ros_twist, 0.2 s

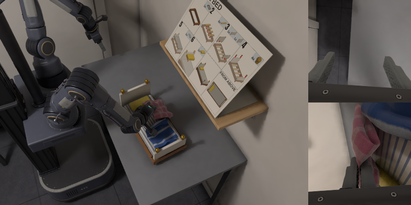R 465 -300 893, 69 51 -51, -57 -5 -82, 4. L 369 220 901, 26 0 -97, 0 -100 0, 80. Base. Camera 138 -1022 2019, 25 54 -81, 91 -40 1

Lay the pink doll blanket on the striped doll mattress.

right_twist: {linear: {x: -0.058, y: -0.005, z: -0.028}, angular: {x: -0.01, y: -0.11, z: 0.00}}
right_gripper: {position: 0.005}
left_twist: {linear: {x: 0.000, y: 0.000, z: 0.000}, angular: {x: 0.00, y: 0.00, z: 0.00}}
left_gripper: {position: 0.080}
cmd_vel: {linear: {x: 0.000, y: 0.000}, angular: {z: 0.00}}
